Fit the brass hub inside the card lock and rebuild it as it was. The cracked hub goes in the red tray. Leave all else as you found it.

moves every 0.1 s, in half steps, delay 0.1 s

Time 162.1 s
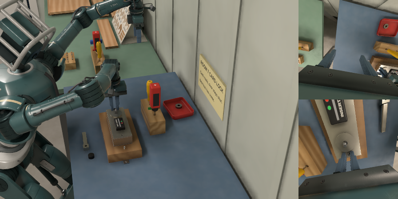C534 R454750608500600500403500477012e443681535 L479704692500600499519499402074e412680706

L503500488
L509500464
L513500436
L517498414
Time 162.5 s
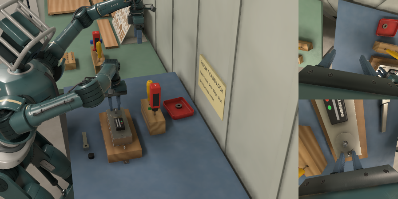C534 R455750608500600500403500477022e443681535 L480705689500600499519499402074e413680705

R499490498 L521500399
R499470498 L522500393
R504452485 L522500393500500500500e538474453
R510446459 L522500393
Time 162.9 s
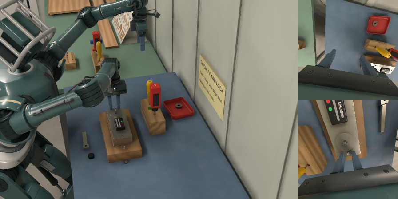C534 R455749608500600500403500477022e442680534 L484704671500600500519500402074e421677698

R515458432e491476435 L522498393
R520482414e490484421 L522500390
R523502405 L522500393
R523510402 L522500393
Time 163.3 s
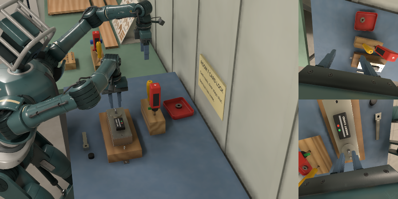C534 R457739595501600500403501477022e440675522 L489704645500600500519500402074e430672686

R523512402 L522500393
R522514403 L522500393
R522514403 L521500396
R523516405 L521500399e525492408
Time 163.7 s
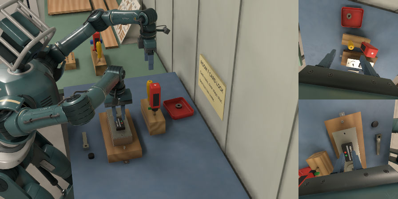C534 R462741574501600500403501477022e437678503 L494704622499600500519500402074e438670669

R521526413 L517500411
R516542430e479520451 L513500432
R512546455 L508502460
R506542481 L506500484
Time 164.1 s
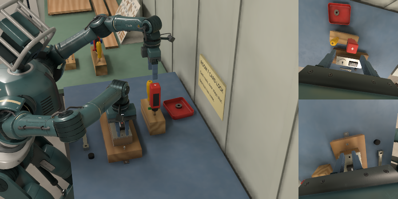C534 R466746557500600500403500477022e432683489 L497704605499600500519500402074e443669652

R501530494
R500514500
L498500501
hold
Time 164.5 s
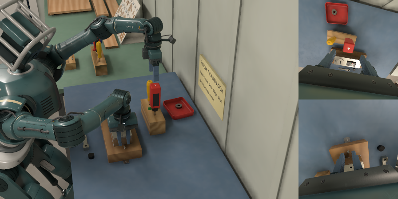C534 R467754553500600500403500477022e432685487 L498704601500600500519500402074e443669649

hold
hold
R500512500
R502524499
R502528499
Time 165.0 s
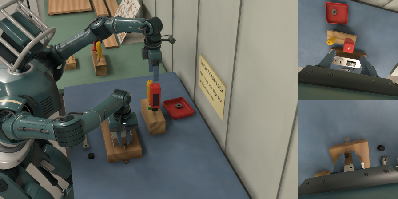C534 R467755553500600500403500477022e432686487 L498704601500600499519500402074e443669649

R501522502
R498512501
R500504500
hold
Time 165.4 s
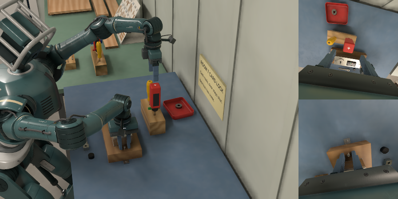C534 R468759553500600500403500477022e433688488 L498704601500600499519500402074e443669650

R500500500500502500497
hold
R500500500500500500497
hold
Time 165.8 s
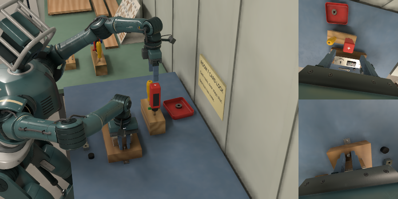C534 R467760553500600500403500478019e433688488 L498704601500600499519500402074e443669650

R500500500500500500497
hold
R500500500500500500497
hold
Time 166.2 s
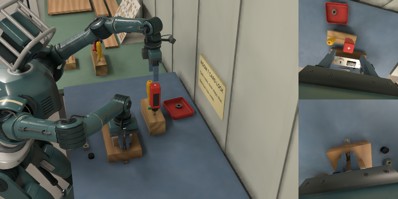C534 R468760553500600500403500477013e433688488 L498704601500600499519500402074e443669650

R500500500500500500497
hold
hold
hold
R500478503 L503520500500498500500
